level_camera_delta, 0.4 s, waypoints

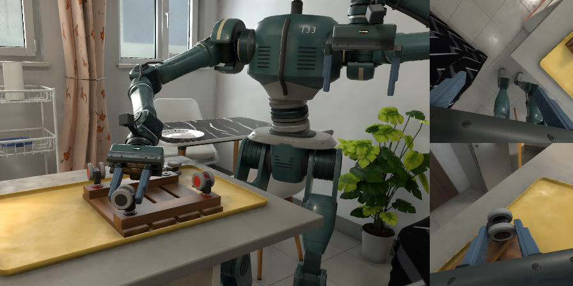R -164 264 678, -4 51 -86, -100 -2 4, 41. L 289 45 751, 0 100 0, -91 0 41, 110. Base. Camera 332, 1 22 98, 100 -3 0

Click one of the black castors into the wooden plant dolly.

R500502500502500500487 L499501498500500500500 B500500500
